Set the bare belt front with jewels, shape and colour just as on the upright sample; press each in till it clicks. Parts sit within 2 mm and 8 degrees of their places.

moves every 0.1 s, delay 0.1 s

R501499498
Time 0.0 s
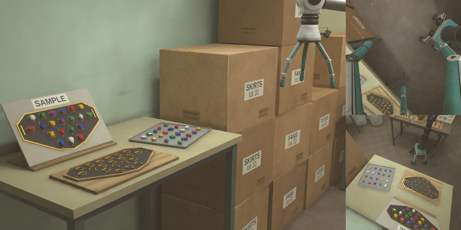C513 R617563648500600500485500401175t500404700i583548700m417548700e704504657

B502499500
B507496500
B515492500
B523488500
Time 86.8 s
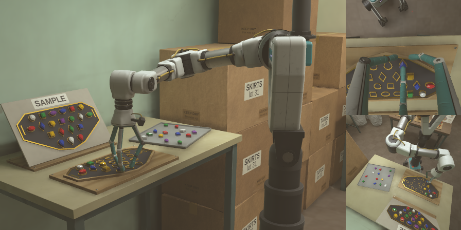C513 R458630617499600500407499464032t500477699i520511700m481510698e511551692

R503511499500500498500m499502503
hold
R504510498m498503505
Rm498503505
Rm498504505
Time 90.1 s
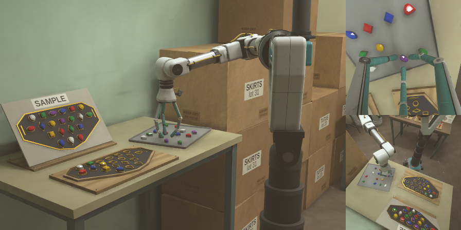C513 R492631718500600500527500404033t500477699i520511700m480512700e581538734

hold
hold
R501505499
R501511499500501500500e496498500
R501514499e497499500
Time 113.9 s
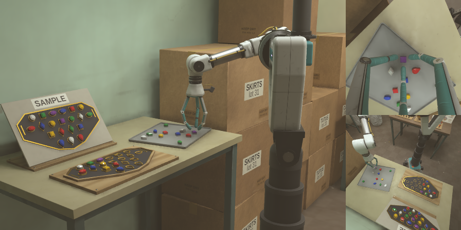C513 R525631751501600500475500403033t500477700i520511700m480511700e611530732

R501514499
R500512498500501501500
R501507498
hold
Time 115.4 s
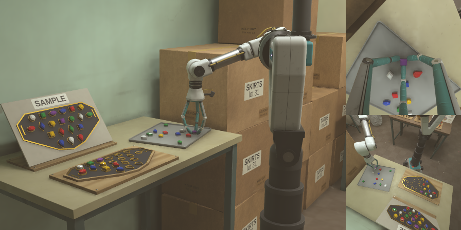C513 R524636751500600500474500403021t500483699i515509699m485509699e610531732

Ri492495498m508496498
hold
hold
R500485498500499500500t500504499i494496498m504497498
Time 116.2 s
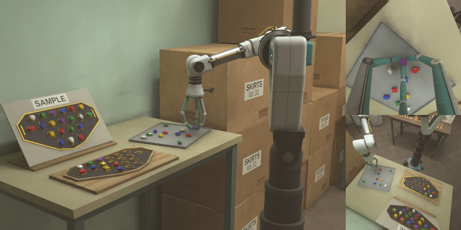C513 R523630749500600500476500403019t500484699i514508699m486508699e611530732

R458487441500489500500
R453494434500489500500
R451497431500489500500i494495497m506497498
R450498431500489500500
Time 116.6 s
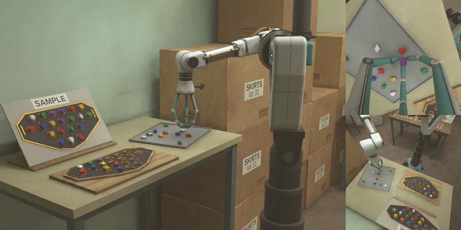C513 R511625733500600500487500401019t500484699i514508699m486508699e601532734

R450499430499488500500e439511500
R450499430499488500500t500505499
R450498431500489500500i493495498
R451498431500489500500
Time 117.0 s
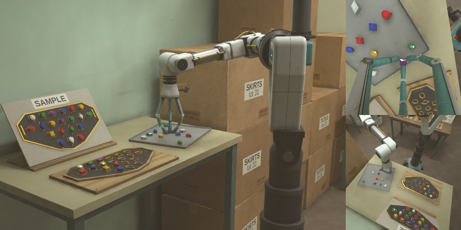C513 R494625710500600500500500400019t500484699i514508699m486508699e581536734

R451498431500489501500
R451498430500489501500m507496498e433510479
R450499430500489501500e432507474
R450498430500489501500t500506498i492494497
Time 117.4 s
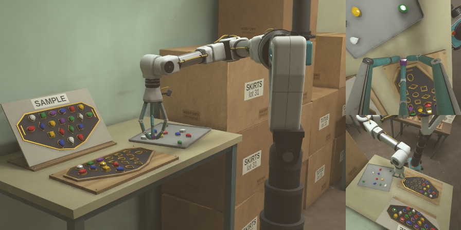C513 R477625688500600500513500401019t500484699i514508699m486507699e558540729

R451499431500489501500
R451498431500489501500
R451499431500488501500
R455502437500489500500e445505454
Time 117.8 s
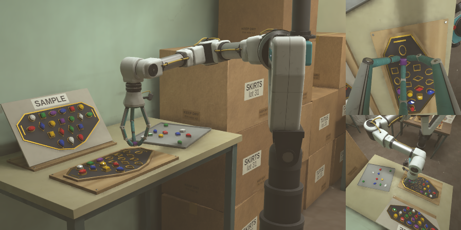C513 R460625666500600500525500403019t500484699i514508699m487507699e535542718

R462506445500489500500
R473512460500491501500
R483516473499492501500
R491513486
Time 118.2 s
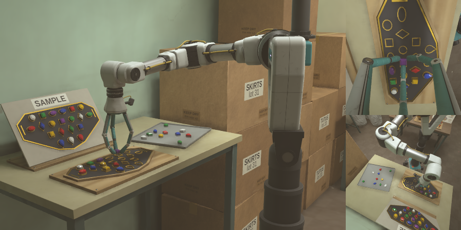C513 R447627647501600500537500407019t500484699i514508699m487507699e519544703

R496507493500497501500
hold
hold
hold
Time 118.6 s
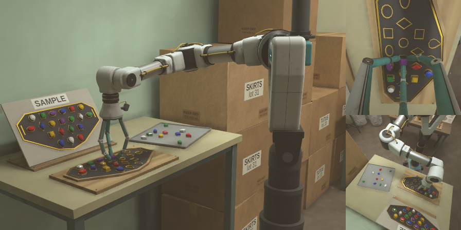C513 R444630644500600500541500409019t500484699i514508699m487507699e516546700

hold
hold
R501499500
R502499500
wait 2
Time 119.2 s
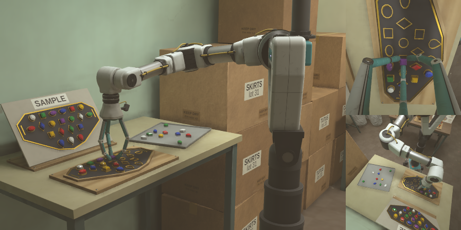C513 R444631644500600500541500409019t500484699i514508699m487507699e516546700

hold
R501502499500501500500
R500505500500502500500
R500507500
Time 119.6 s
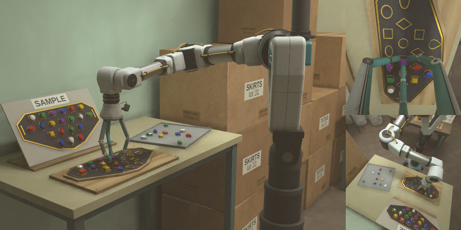C513 R444631644500600500541500409019t500484699i514508699m487507699e516546700

R500507499
hold
R501502499
hold
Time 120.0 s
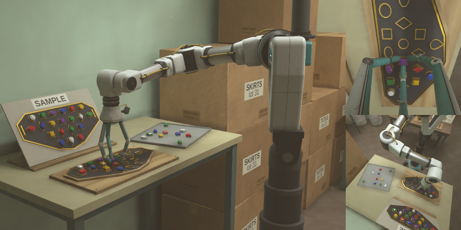C513 R444633644500600500540500408019t500484699i514508699m487507699e516548700

hold
R501499499t500503499i496497498m503498499
Rt500499500i500500501m500500501
R501498499i501501500m499501500
R501497499t500499500i502501500m499501500
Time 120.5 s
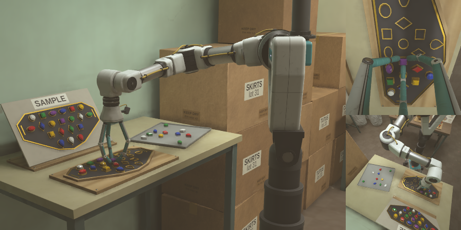C513 R444633644500600500540500408020t500483699i515508699m486507699e516548700

R501492499t500498500m498501500
R502486500t500497500i503501500m498501500
R505485504t500496500i503502500m496502500
R508488508i503502500m496502500
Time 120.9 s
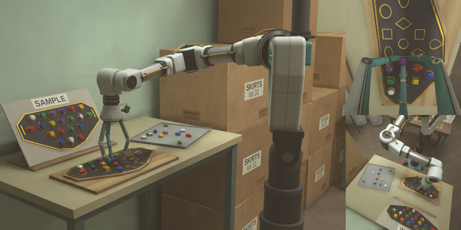C513 R444632644500600500540500408025t500481699i517509699m484509699e517547700

R510493511t500498500m497502500
R510498510
R507504507
R504509503
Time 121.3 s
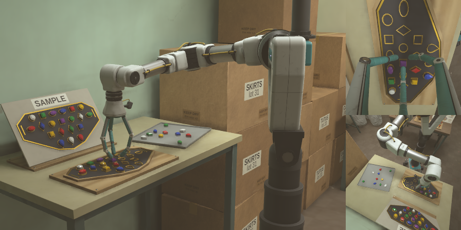C513 R447629647500600500540500408032t500477699i520511699m480511699e519546704

R502512500t500499500
R502513500m499501501
hold
R502511501m497502503
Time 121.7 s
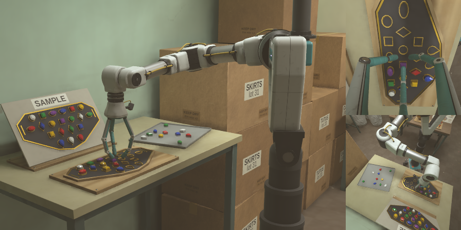C513 R447631648499600499540500408032t500477699i520511699m482510697e520547704

Rm497502504
Rm496503504
Rm495503505
hold
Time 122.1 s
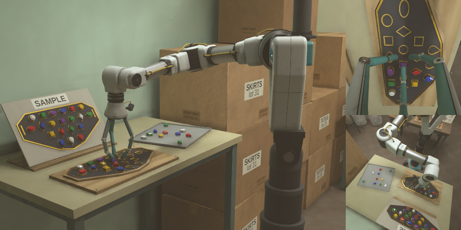C513 R447631648498600499540500408031t500476699i520511699m483510696e520547704

R504506501502501498500m494503506e499499499
R504498502502502498500m493503506e499495500
R505491508501507498500m493504506e502492504
R506485516501514498500m493504504
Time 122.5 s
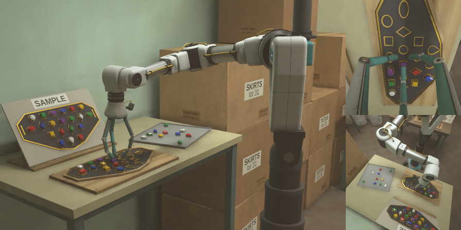C513 R447630648498600499539500408032t500476699i520511699m481511699e520546705

R508483528501520499500
R511484538501523499500m501498498
R513489546501524500500m504497497
R513494549500525500500m504497497
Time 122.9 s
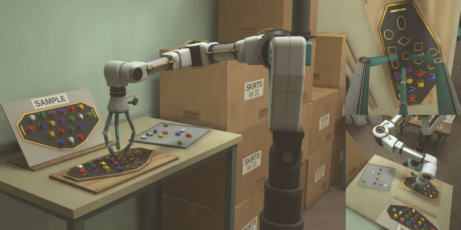C513 R450626656500600500521500402037t500476699i520511699m475514703e525544709

R513497551500525500500
R513498551500525500500m501500499
R513498551500525500500e529496520
R513499552500525500500e527495518
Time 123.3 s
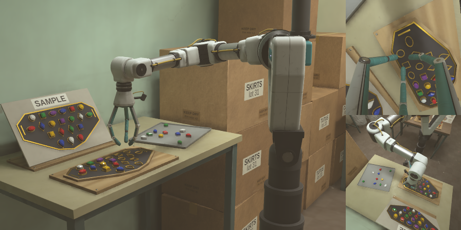C513 R453625673500600500493500400034t500476699i520511699m479511700e534543717

R513499552500524500500e528496517
R513499552500524499500e526496515
R513498552501525500500
R513498551501525500500
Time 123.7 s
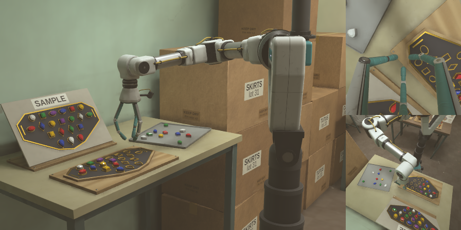C513 R457625690500600499466499406033t500476699i520511699m480512699e544541723

R513498551501525500500
R514498552500525500500
R514500552500525500500
R514501552500525500500
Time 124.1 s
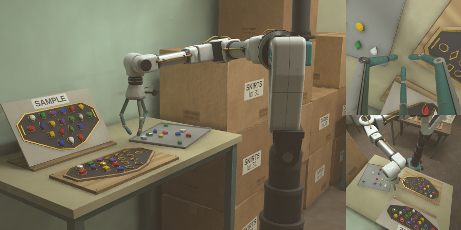C513 R462625708500600500441500420033t500476699i520511699m480512699e551541727

R512504548500524500500
R511507542501524500500
R508511532501522500500e506500502
R506514521501519500500
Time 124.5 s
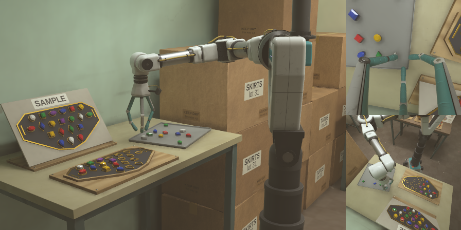C513 R465626724500600499421500439033t500476699i520511699m480512699e557541729

R504512511500514500500
R502507504500509500500
R502503501
R501500499
